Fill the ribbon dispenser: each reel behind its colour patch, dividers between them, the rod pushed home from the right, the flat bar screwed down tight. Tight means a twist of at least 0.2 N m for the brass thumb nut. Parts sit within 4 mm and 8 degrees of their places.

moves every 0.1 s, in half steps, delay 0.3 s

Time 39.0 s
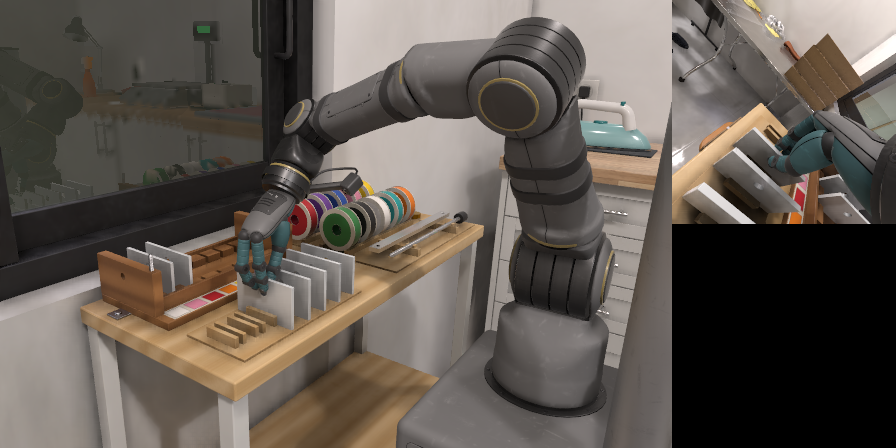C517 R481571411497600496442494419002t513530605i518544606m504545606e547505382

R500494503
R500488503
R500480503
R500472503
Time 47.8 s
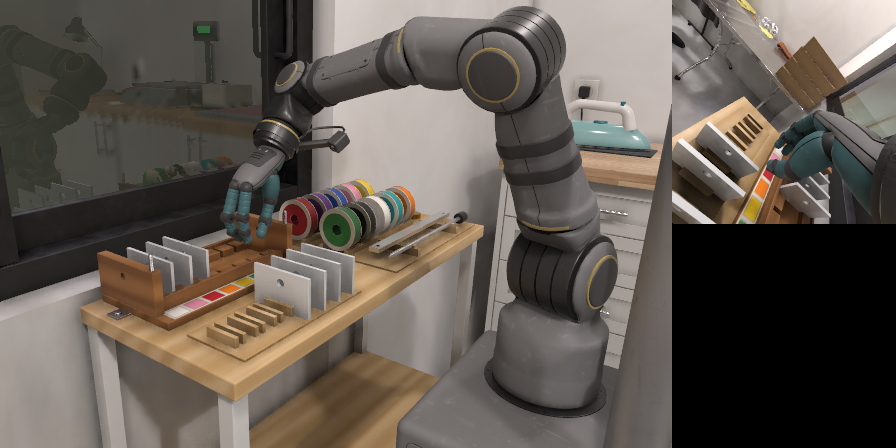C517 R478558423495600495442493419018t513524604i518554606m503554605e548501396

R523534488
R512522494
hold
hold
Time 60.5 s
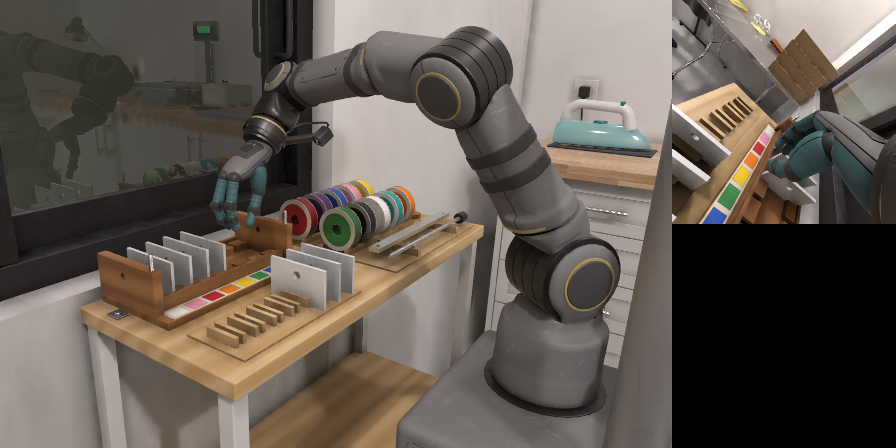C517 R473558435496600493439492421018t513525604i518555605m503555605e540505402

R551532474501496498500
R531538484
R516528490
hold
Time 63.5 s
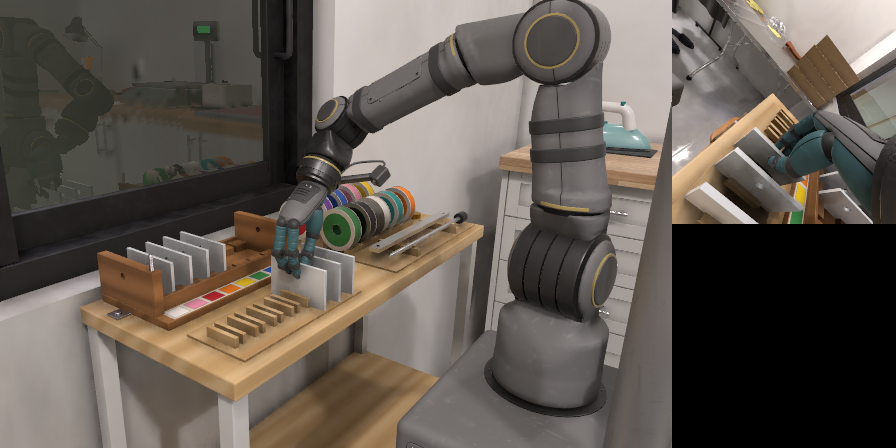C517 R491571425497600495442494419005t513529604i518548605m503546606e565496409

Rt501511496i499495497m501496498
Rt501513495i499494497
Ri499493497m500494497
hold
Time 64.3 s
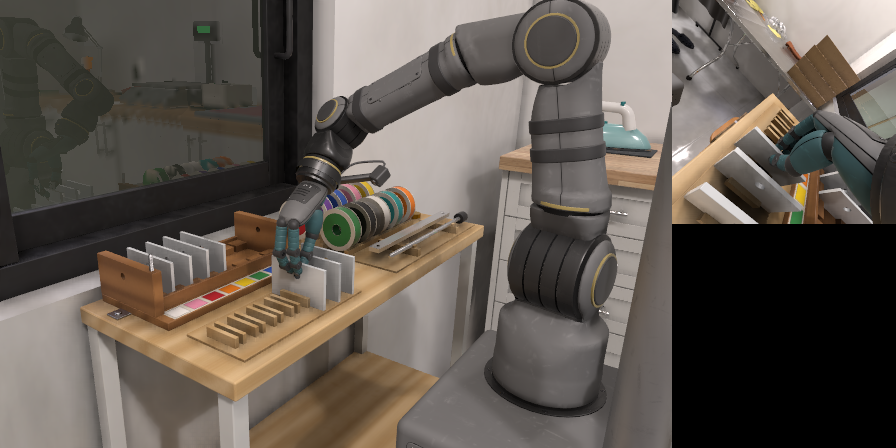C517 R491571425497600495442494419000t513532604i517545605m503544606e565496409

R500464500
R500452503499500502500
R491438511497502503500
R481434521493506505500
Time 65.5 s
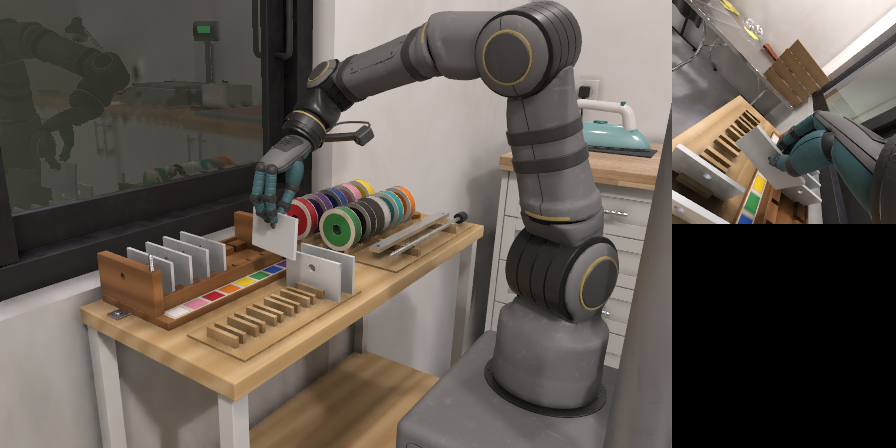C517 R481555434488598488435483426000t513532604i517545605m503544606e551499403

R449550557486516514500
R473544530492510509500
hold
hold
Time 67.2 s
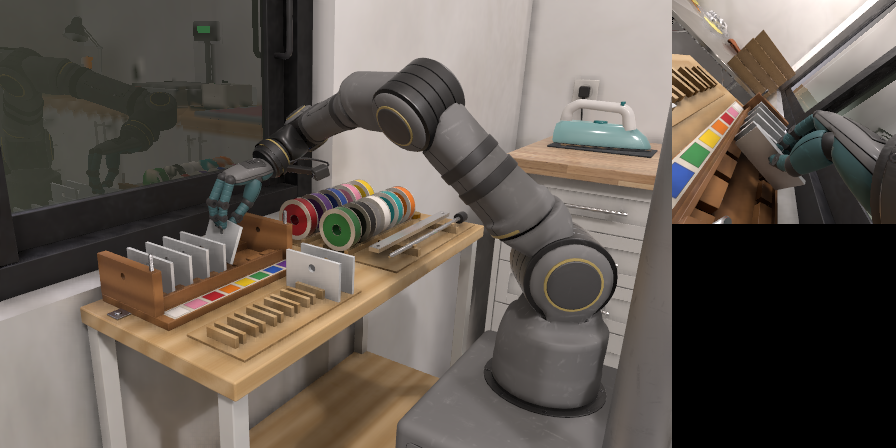C517 R462564453468592476435460435000t513532604i517545605m503544605e528515416

R496500505500464500500e485534547
R496500505500466500500
R498500506500470500500e500524548
R498500506499472502500
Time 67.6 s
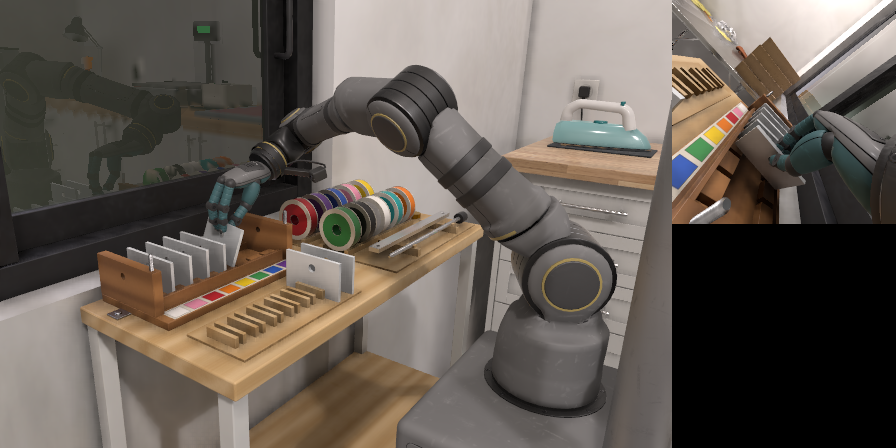C517 R461566453471592473443461428000t513532604i517545605m503544606e525519421

Re505512535
R499502502499492502500
R500502500
hold
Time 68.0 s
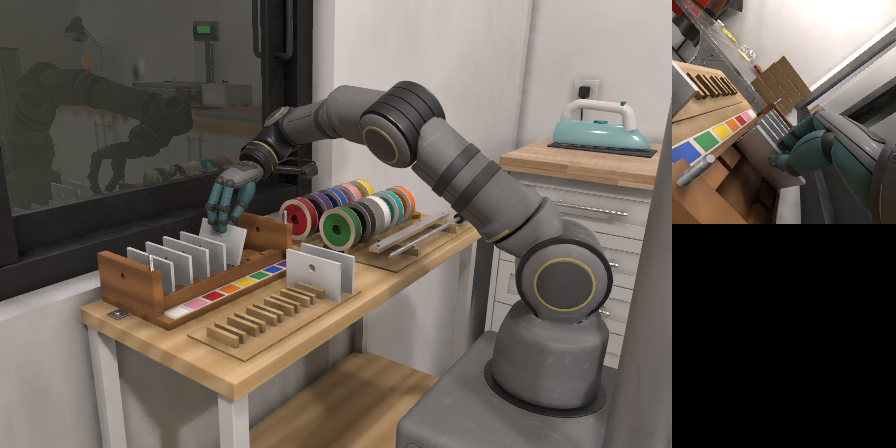C517 R461566453475592469454461420000t513532604i517545605m503544606e525522426

R502502504
R503504505501500498500
R502502504511498493500
R499502502523496485500
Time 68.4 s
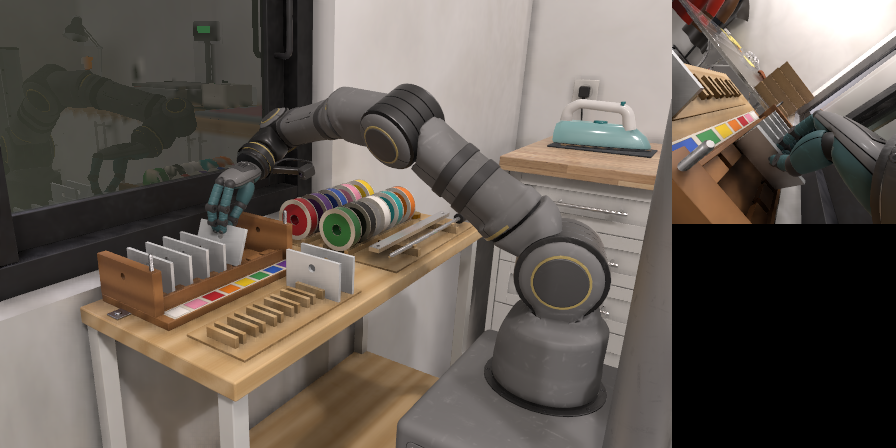C517 R461566453476591467458460419000t513532604i517545605m503544606e525523429

R497500497530498478500
R495500496534502476500
R495500493529504480500
R493500489523504485500
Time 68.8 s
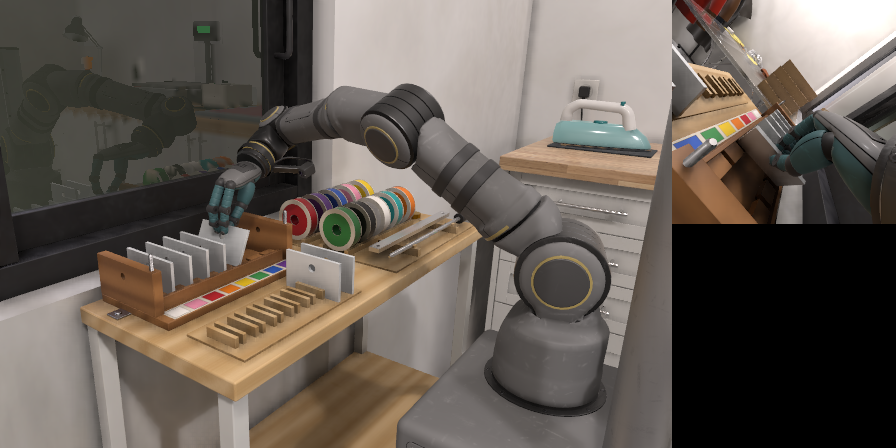C517 R461567454479593471457465417000t513531604i517545605m503544605e525523428

R492500488514504488500t500513495i500494498
R490502487511502493500
R489504488508502493500
R489508488507502495500
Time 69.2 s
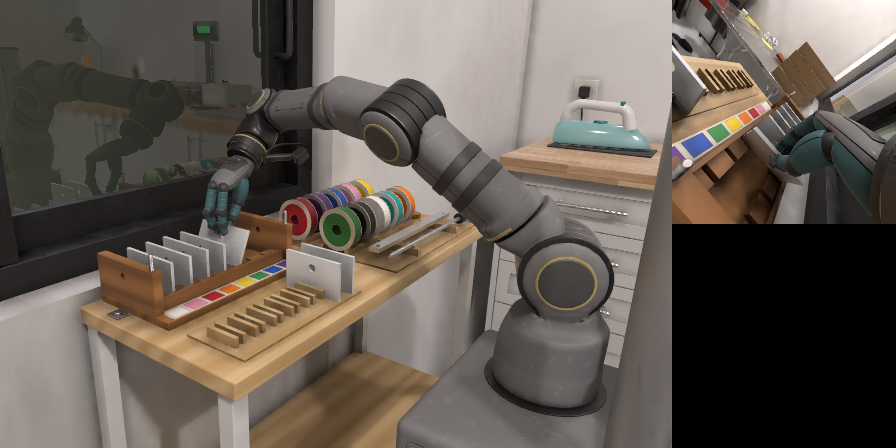C517 R461567453490599487453484413000t513531605i517544605m503543605e524521424

R500498503500500500500
hold
hold
hold
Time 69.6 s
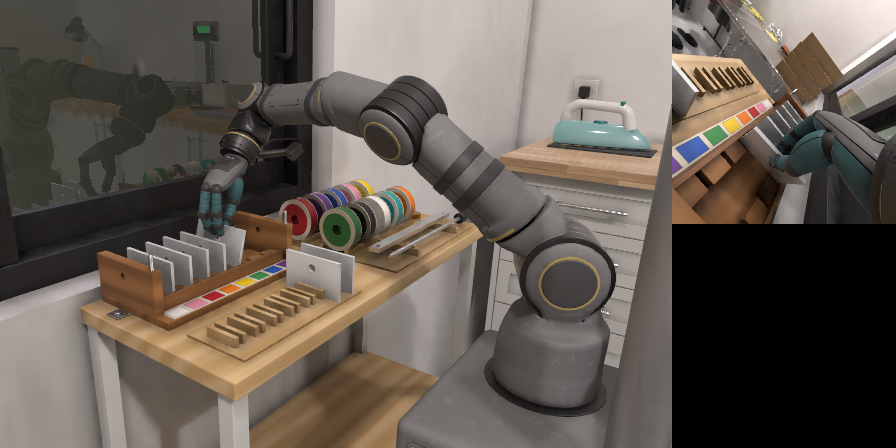C517 R460566452493599492452490413000t513531604i517544605m503543605e524520421

hold
hold
R500486500501504498500
R500476500501510498500
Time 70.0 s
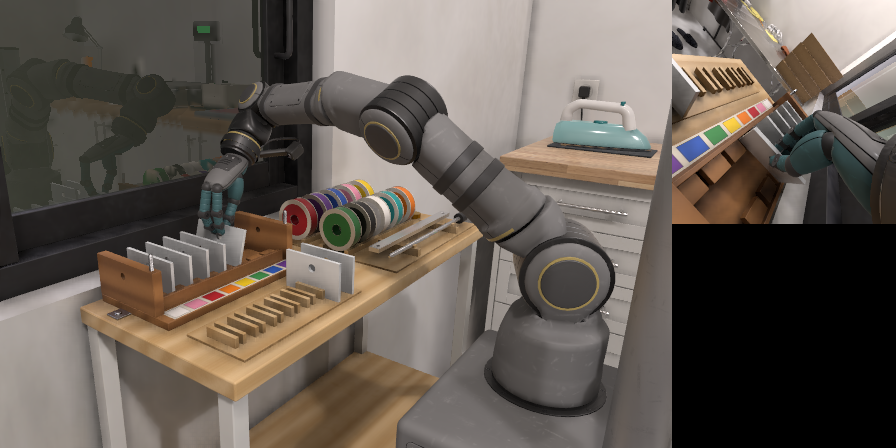C517 R460566452493599491452489413000t513531604i517544605m503544605e524520422

R504474501499522502500
R507482501495532503500
R509490502493538505500
R509496502493540505500
R509496502493538505500
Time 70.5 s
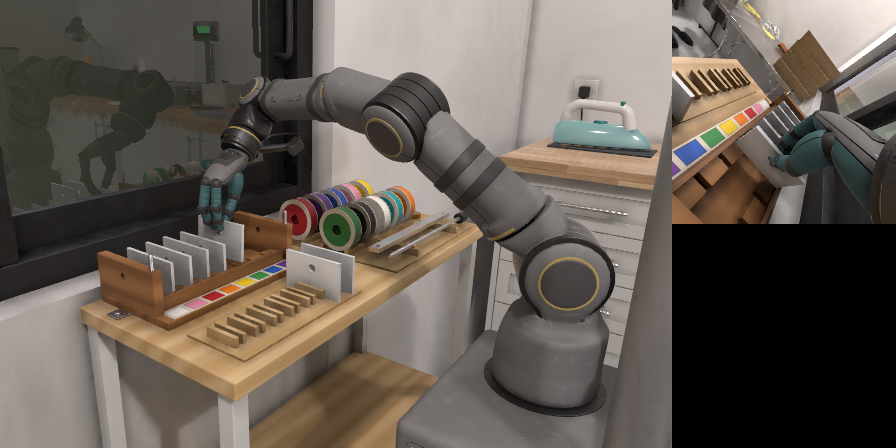C517 R460564452493599492448489415000t513531604i517545605m503544605e525519421

R507498501493532505500
R507498501497522503500
R504498501499512502500
hold
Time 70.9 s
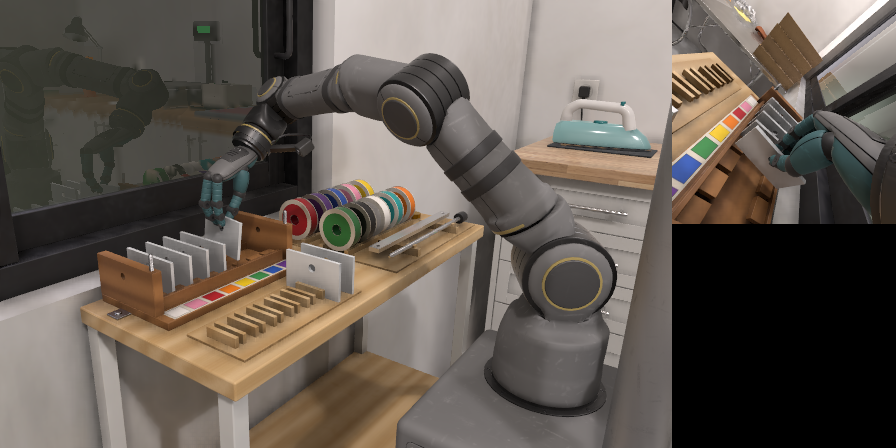C517 R461563452488599491432485428000t513531604i517545605m503544605e530513417

hold
hold
R500500500499500502500
R502502501492498509500
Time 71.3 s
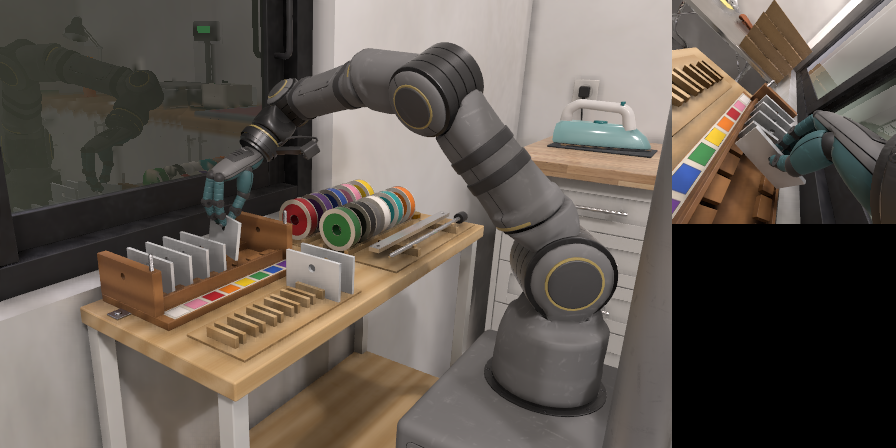C517 R462562452486599491426483435000t513531604i517545605m503544605e532510415

R503506505486496517500
R505508507482494526500
R505510507480496528500e497508520
R505512504485496522500
R503514503
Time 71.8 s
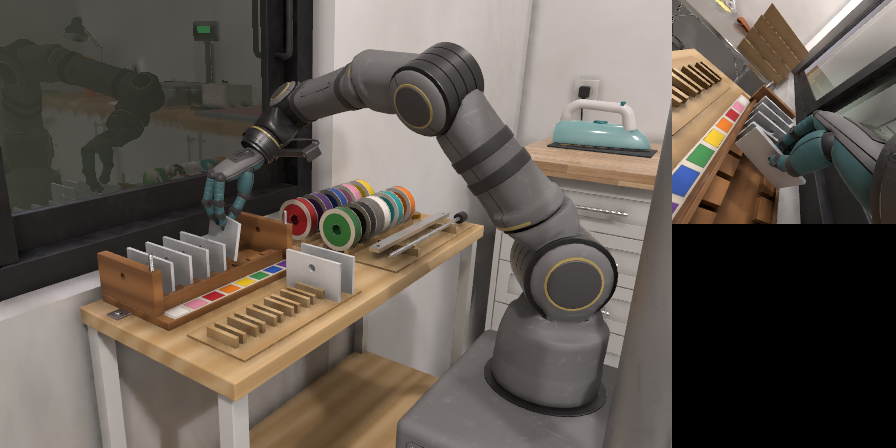C517 R462563452482598488427479435000t513531604i517545605m503544605e533510415

R502512501495496506500
R500508503499492502500
R497502503500480500500
R496500505500468500500
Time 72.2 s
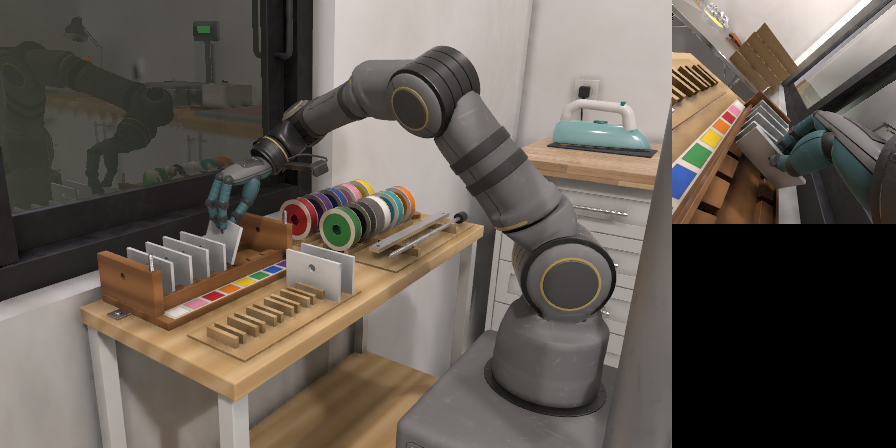C517 R462564452471593479432464436000t513531604i517545605m503544605e532511418

R497500507498464499500
R497502507498466499500
R498500506500470500500
R497500503499472502500
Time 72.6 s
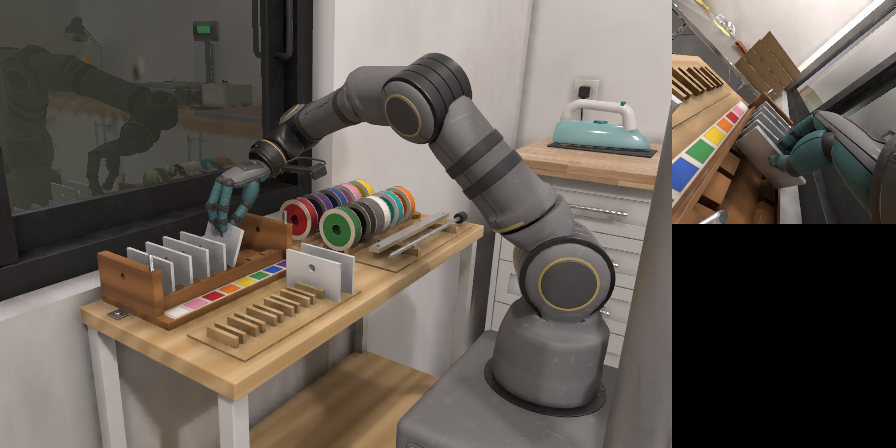C517 R462565453472593476438464431000t513531604i517545605m503544605e530514421

R499500502499482502500
R499502502499492502500
R500504500
R502502501
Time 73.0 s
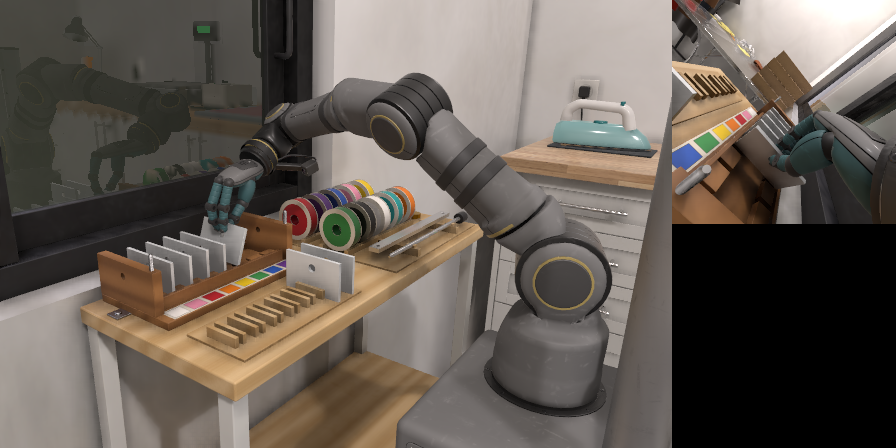C517 R461565453477593471451464421000t513531604i517545605m503544605e526520426

R502502504
R503502505501500498500
R502502504512498492500
R500500500523496485500
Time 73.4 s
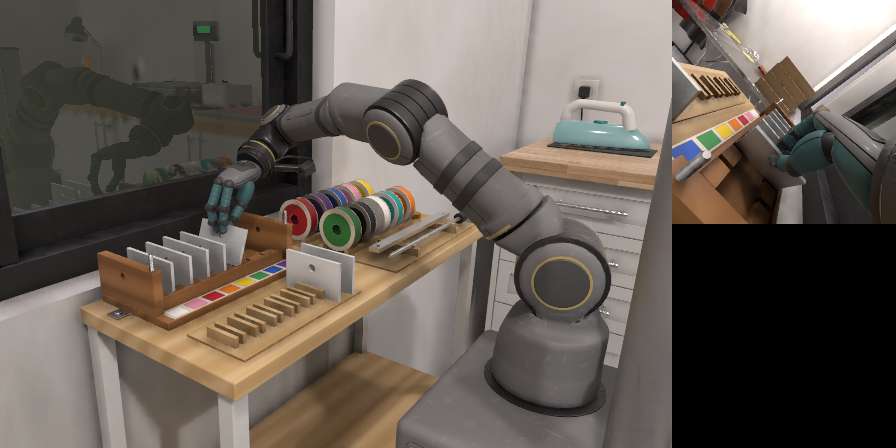C517 R461566453478593470454463419000t513531604i517545605m503544605e526521428

R497500497530498478500t501513495m500496498
R497498495534502476500
R495498493529504480500
R495498491523504485500
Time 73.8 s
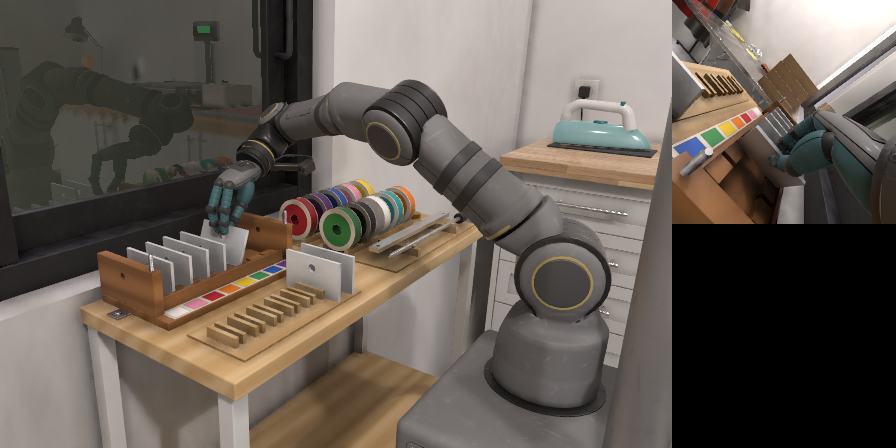C517 R461567454483596476453471417000t513531604i517545605m503544605e525521426

R493500489513504490500
R492500488511502493500e492498478
R492500488508502493500
R492504488508502493500
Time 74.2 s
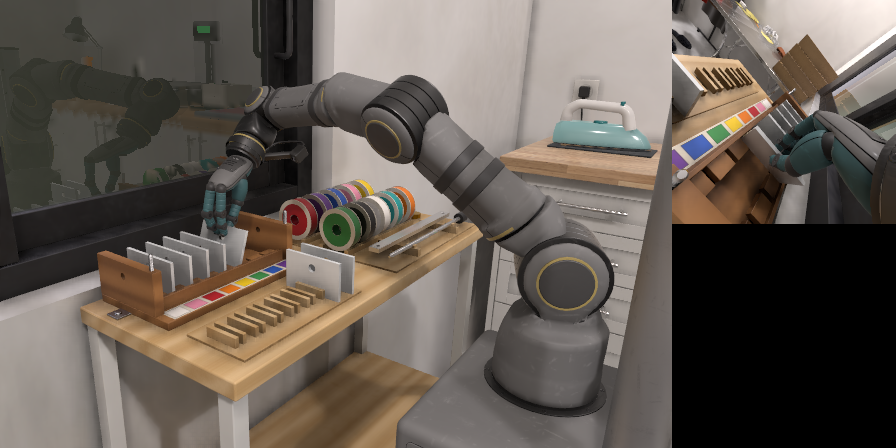C517 R461567453492599490450487414000t513531604i517545605m503544605e525520422

R492506488508502493500
R495508491507500495500
R497508495
R498508499
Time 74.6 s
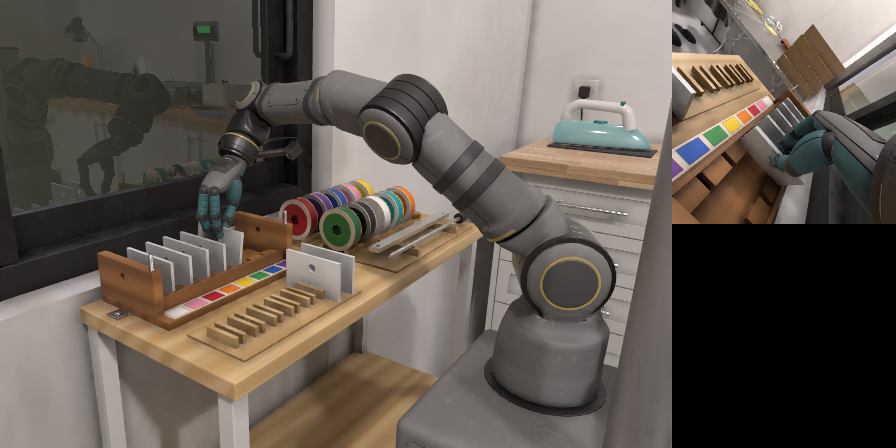C517 R459567451496600496448494415000t513532604i517545605m503544605e524520419

hold
hold
hold
hold
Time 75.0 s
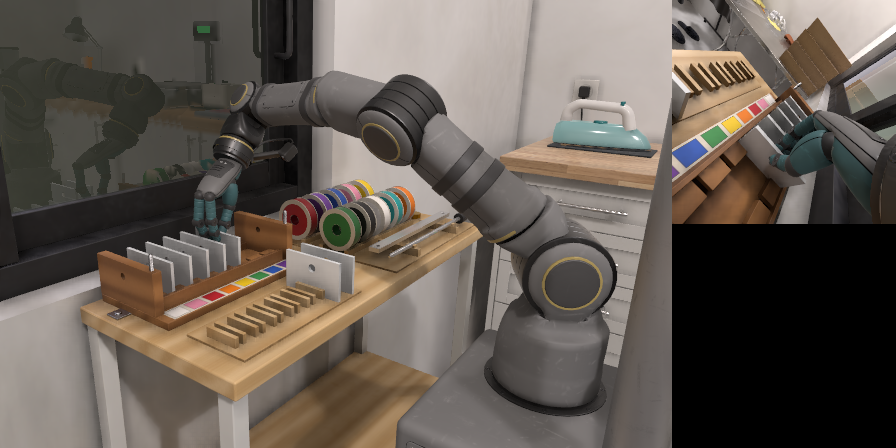C517 R459568450498600498448497414000t513532604i517545605m503544605e523520418

Rt500507498i500496499m500498499
Rt500501500i500499500m500499500
Rt500499500i500501500m500501500
Rt500499500i500502500m500502500
Rt500498500i500502500m500502500
Rt500498500i500503500m500503500
Rt500493500i500507500m500509500
Rt500495500
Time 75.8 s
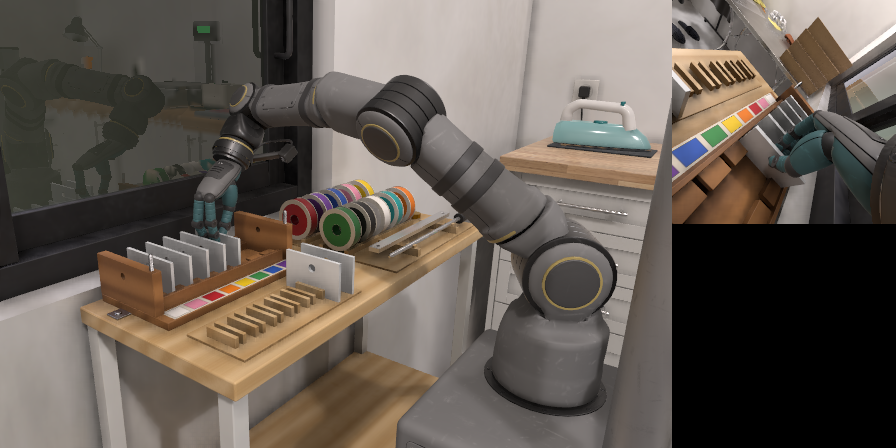C517 R459569450498600498449497414004t513530604i517547606m503545606e523520418

Rt500497500m501505500
Rm501504500
Rm501504500
Rm500505500
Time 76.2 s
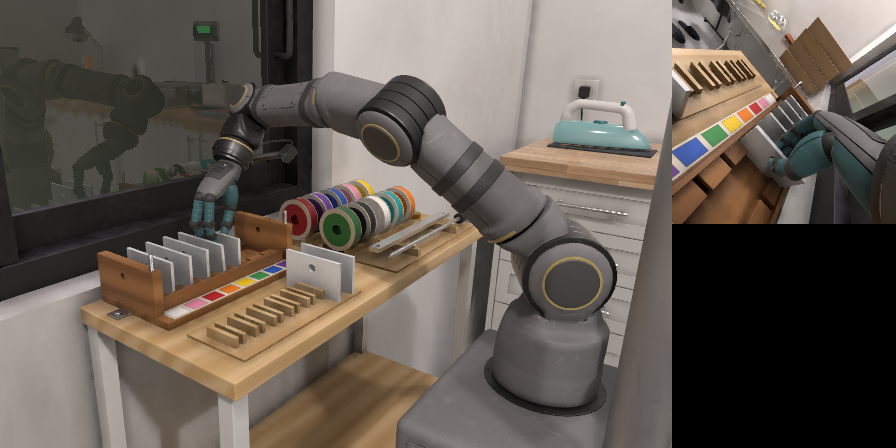C517 R459569450498600498448497414014t513525604i517552606m503551605e523520418

Rm500505501
Rm500506502
R500490497
R503468497m500506502
R517450488500502500500
R544440477m500505501
R576446463499506502500m500499500
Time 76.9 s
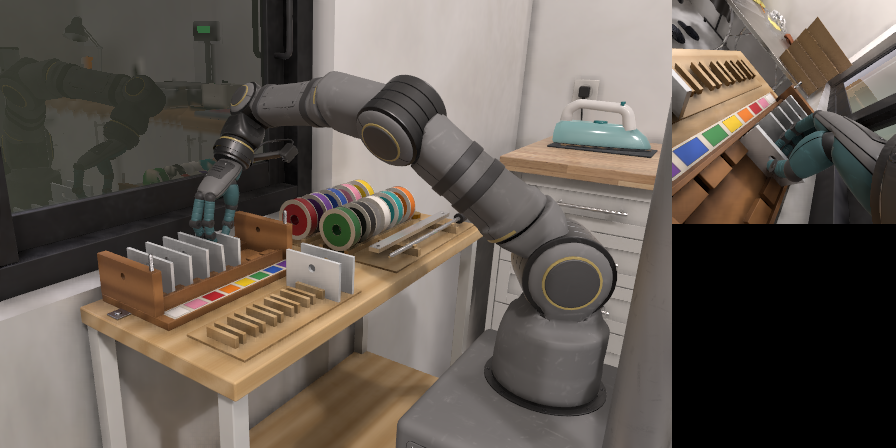C517 R459567450498600498448497414018t513524604i517554606m504554605e524519418

R599464454499506502500m500497499e586420438
R612482446497506500500m500496499e604420440
R620492443496506499500e624424454
R622500441496506499500
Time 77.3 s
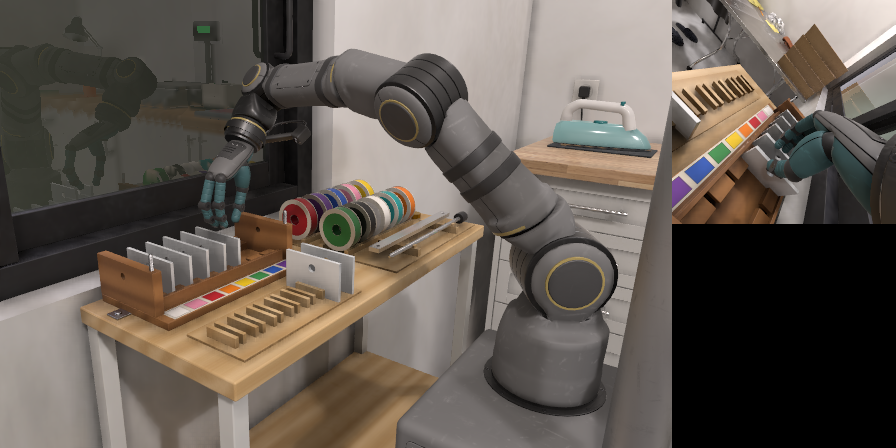C517 R466560447497600498447497415019t513524604i517554606m504558606e528513414

R620506443496506499500
R607520450497506497500
R577534465
R546540478
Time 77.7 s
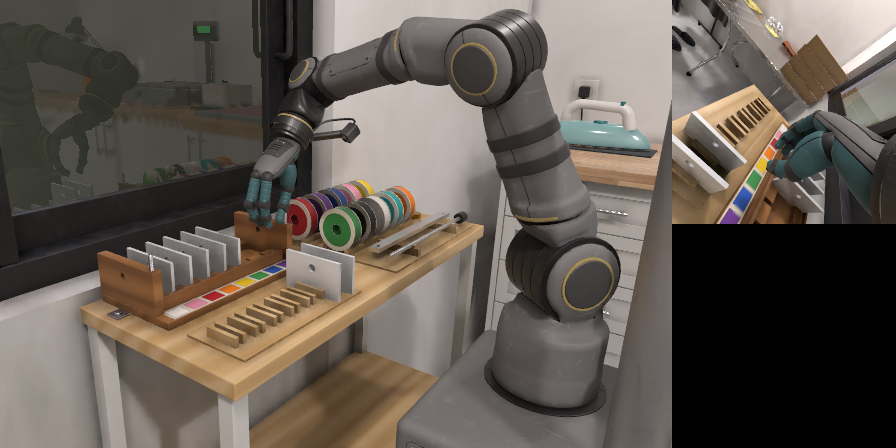C517 R484558438496600497443496418018t513524604i517554606m504555605e547501406

R522530489
hold
hold
R500500500
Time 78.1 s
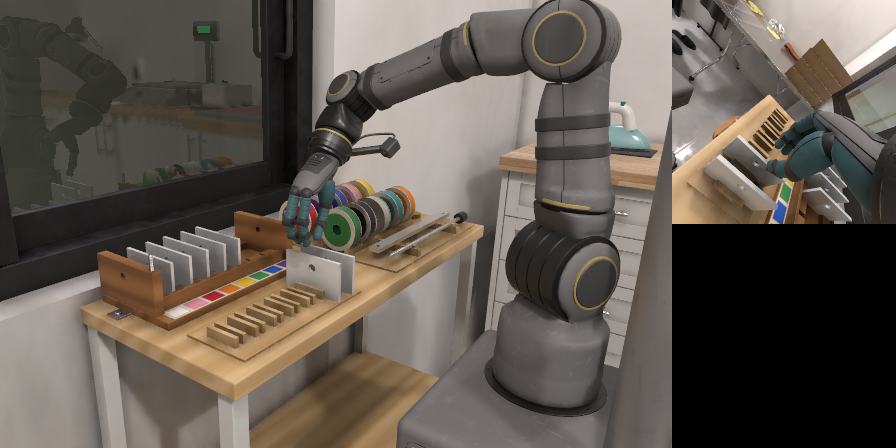C517 R496563432497600496441495419018t513524604i517554606m504554605e568496411

hold
hold
hold
hold
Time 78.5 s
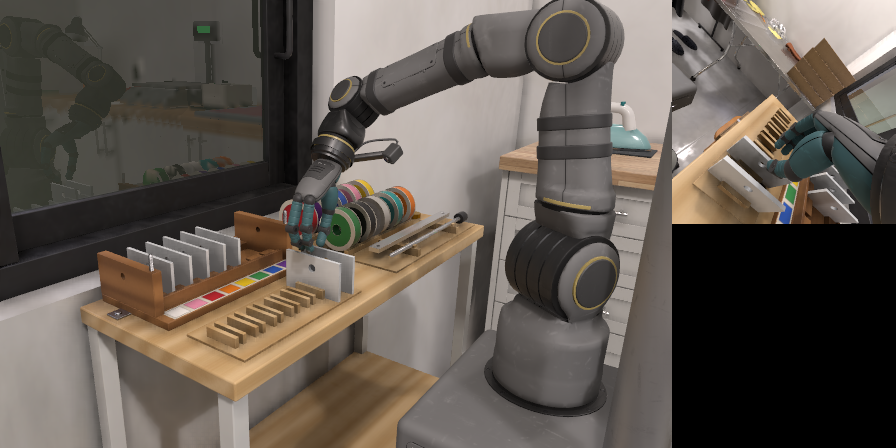C517 R497564432497600496441495419018t513524604i517554606m504554605e570496411

hold
hold
hold
R500514503499500502500
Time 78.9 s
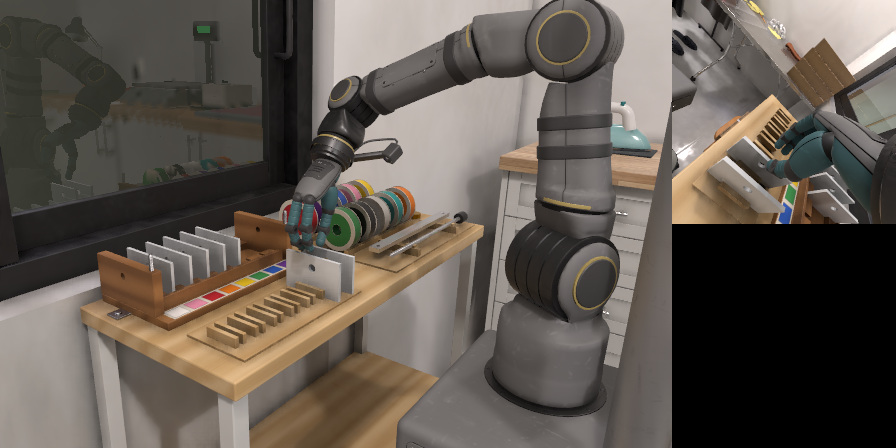C517 R496564432497600496441495419018t513524604i517554606m504554605e570496411

R500526503
R500536503
R500538503
R500528503
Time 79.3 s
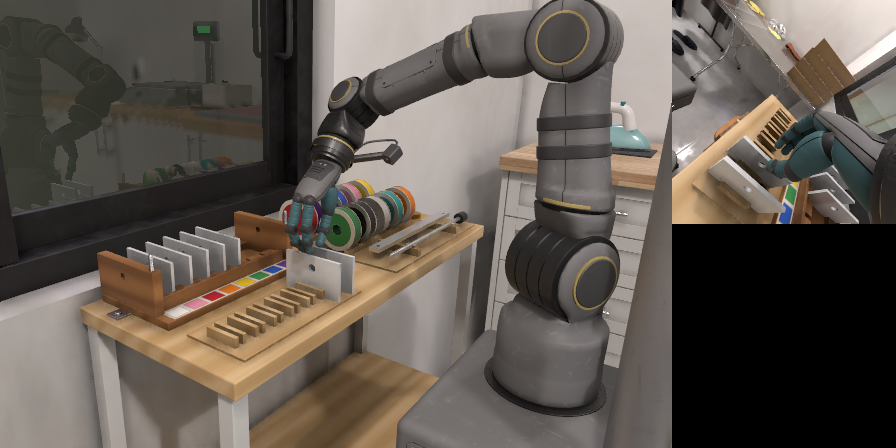C517 R496565432497600496442495419018t513524604i517554606m504554605e569496411

R499516502
hold
hold
hold
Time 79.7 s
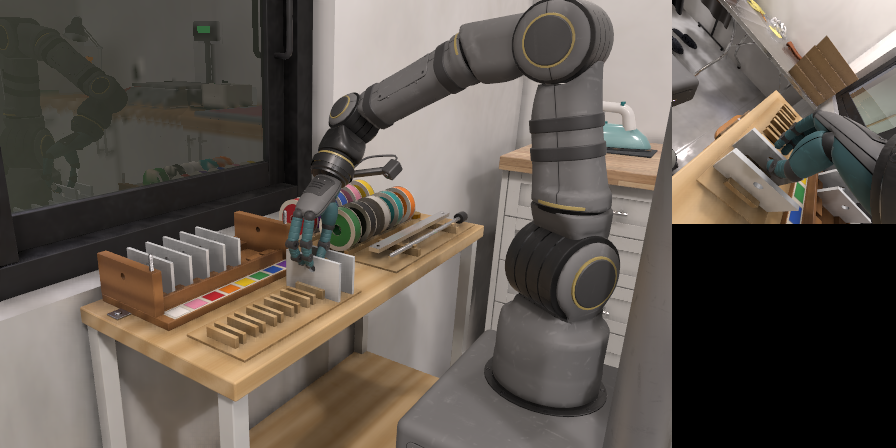C517 R496570432497600495442494419018t513524604i517554606m504554605e566496410

hold
hold
hold
hold
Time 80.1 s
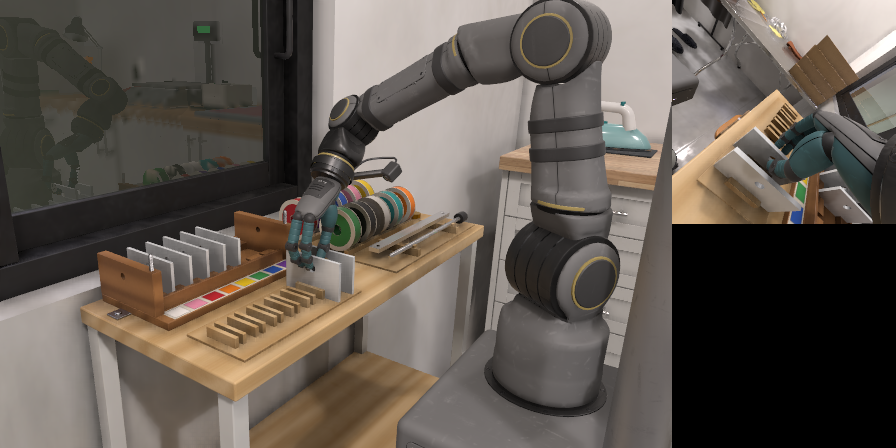C517 R496571432497600496442494419018t513524604i517554606m504554605e565496410

R497500500
hold
hold
hold
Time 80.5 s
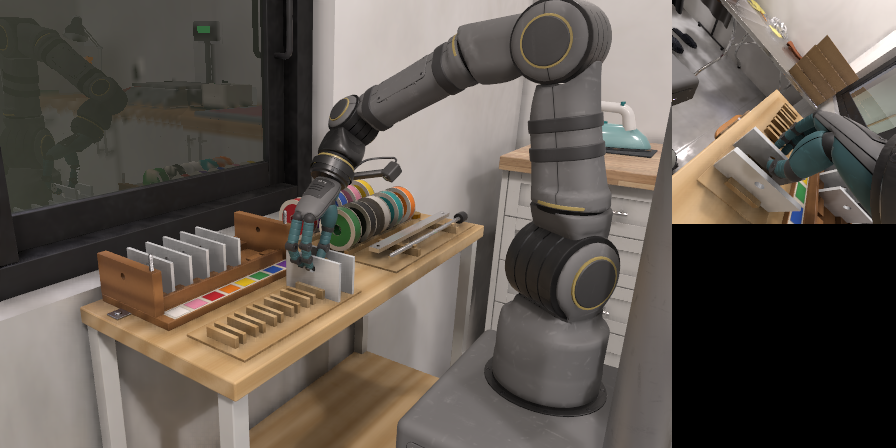C517 R496571432497600496442495419018t513524604i517554606m504554605e565496410

hold
Rt500505500i500494500m500495500
hold
Ri500493499m500495500
Rt500504500i500493499m500495500
